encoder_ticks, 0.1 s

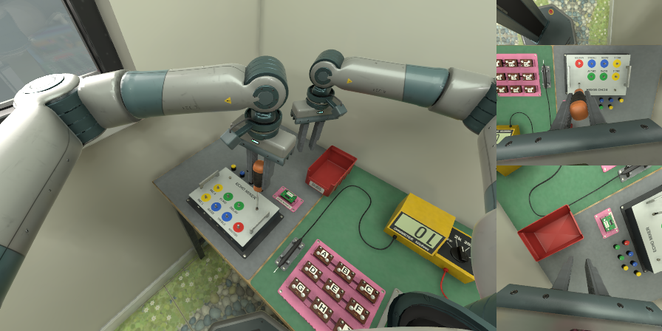R joints 85 51 -88 103 -94 88 -128, 604 -312 124, 1 0 -100, 1 100 0, 30. L joints 88 2 -84 106 -91 96 -123, 454 -114 186, 0 0 -100, 73 68 0, 29. Torso joints 708. Base. Head -12 49. Camera 131 -18 630, 64 -13 -75, -21 -98 0
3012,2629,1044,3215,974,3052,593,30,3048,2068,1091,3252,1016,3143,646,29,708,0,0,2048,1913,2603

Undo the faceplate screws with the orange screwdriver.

3012,2628,1044,3213,975,3052,591,30,3041,2074,1091,3255,1009,3139,1052,0,707,0,0,2048,1914,2603
